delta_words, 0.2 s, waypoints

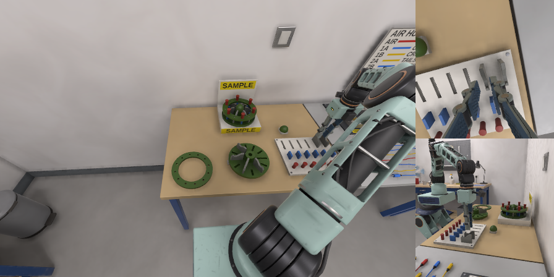R 556 571 517, 0 100 0, 100 0 5, 22. Base. Camera 1462, 0 76 65, 100 0 0

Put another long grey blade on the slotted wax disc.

R down 9 tipaway 0 B500500500
